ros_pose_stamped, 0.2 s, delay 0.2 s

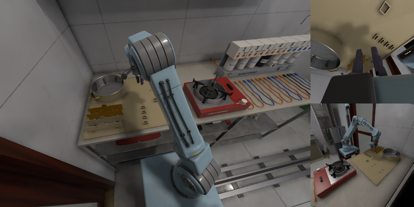R 593 153 178, 0 0 -100, -71 -70 1, 20. Base. Head -12 51. Camera 15 169 648, 62 -13 -77, -21 -98 0
pose: {position: {x: 0.5931, y: 0.1525, z: 0.1780}, orientation: {x: 0.923, y: -0.386, z: -0.002, w: 0.002}}
gripper: {position: 0.0200}
base: {forward: 0.0000, left: 0.0000, turn_left: 0.000}
head: {pan: -0.208, tilt: 0.882}

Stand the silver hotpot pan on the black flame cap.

pose: {position: {x: 0.6259, y: 0.2497, z: 0.1648}, orientation: {x: 0.923, y: -0.386, z: -0.001, w: 0.000}}
base: {forward: 0.0000, left: -0.0001, turn_left: 0.000}
